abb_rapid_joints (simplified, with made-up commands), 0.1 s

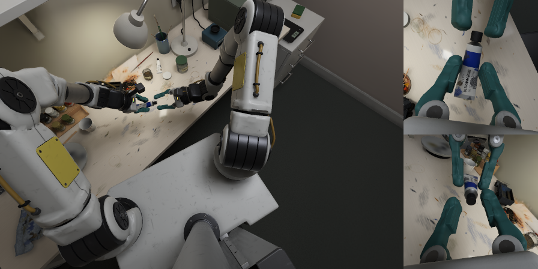R joints 38 57 22 124 -97 -61 145, 406 -72 166, 34 92 -19, 77 -16 61, 25. L joints -2 36 12 117 -121 -31 -155, 423 -17 164, 5 -57 -82, -90 33 -28, 21. Torso joints 681. Camera -8 -28 807, 31 -18 -93, -49 -87 0
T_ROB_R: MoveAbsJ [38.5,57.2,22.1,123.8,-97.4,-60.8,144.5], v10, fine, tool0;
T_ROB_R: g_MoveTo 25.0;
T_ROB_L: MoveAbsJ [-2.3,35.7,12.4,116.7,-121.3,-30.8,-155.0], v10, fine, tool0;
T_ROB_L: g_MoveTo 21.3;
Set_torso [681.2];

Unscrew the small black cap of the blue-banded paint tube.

T_ROB_R: MoveAbsJ [37.7,58.0,22.7,123.2,-96.2,-60.1,144.0], v60, fine, tool0;
T_ROB_L: g_MoveTo 18.6;
